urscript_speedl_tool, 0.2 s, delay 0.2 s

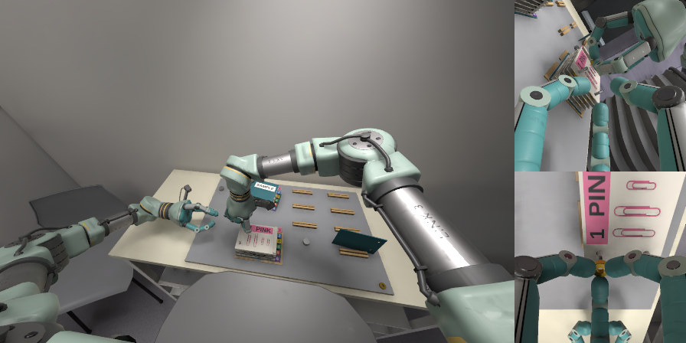R -48 533 327, 0 100 0, -62 0 -78, 11, tips 0 -14 133, 12 7 132, -12 6 133. L -157 520 344, 99 0 -14, 0 -100 0, 25, tips 0 21 147, 18 -10 146, -18 -10 146. Base. Camera 629, 0 67 75, 100 0 0

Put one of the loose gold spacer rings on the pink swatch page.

speedl(in_tool([-0.003, 0.000, 0.022, 0.00, 0.00, 0.00]), a=5) # right
rq_move(255) # right
set_thumb([0.000, 0.000, 0.000]) # right
set_index([0.000, 0.000, 0.000]) # right
set_middle([0.000, 0.000, 0.000]) # right
speedl(in_tool([0.000, 0.000, 0.000, 0.00, 0.00, 0.00]), a=5) # left
rq_move(210) # left
set_thumb([0.000, 0.000, 0.000]) # left
set_index([0.000, 0.000, 0.000]) # left
set_middle([0.000, 0.000, 0.000]) # left
set_base([0.000, 0.000, 0.00])
